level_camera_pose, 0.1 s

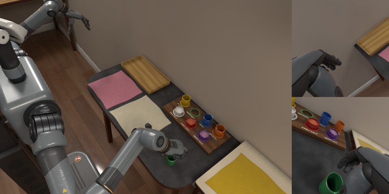R 156 885 465, 1 100 1, 97 -1 23, 62, tips 16 7 124, 27 86 125, 6 86 125, -13 40 67. L -371 693 1165, 0 100 0, -82 0 -58, 96, tips 17 13 122, 29 -106 123, 6 -107 125, -18 -107 121. Base. Camera 965, 3 74 68, 100 -4 0
R539721366501600501597499523062t500500500i500500500m500500500r500500500 L407673541500600500418500442096t500500500i500500500m500500500r500500500 B500500500

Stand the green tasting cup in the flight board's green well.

R539726367501600501597499523061t500501500i500499500m500498500
